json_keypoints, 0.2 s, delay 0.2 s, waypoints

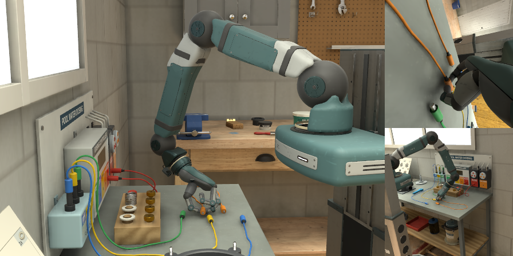R 289 -222 7, 11 51 -86, -98 21 0, 2, tips 18 34 106, 18 59 108, 6 44 66. Base. Camera 595 980 463, -22 -96 -17, -97 22 0
{"arm": {"points": [275.8, -282.4, 109.4, 299.6, -223.8, 6.8, 277.8, -219.2, 6.8], "thumb": [17.5, 34.2, 106.1], "index": [18.2, 58.9, 107.8], "middle": [6.1, 44.0, 65.9]}, "base": [0.0, 0.0, 0.000]}

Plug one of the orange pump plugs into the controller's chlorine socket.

{"arm": {"points": [268.2, -293.8, 145.3, 299.6, -222.7, 53.3, 280.0, -221.8, 49.5], "thumb": [18.5, 40.1, 103.1], "index": [20.2, 52.0, 103.6], "middle": [6.1, 45.1, 62.7]}, "base": [-0.1, 0.0, -0.001]}
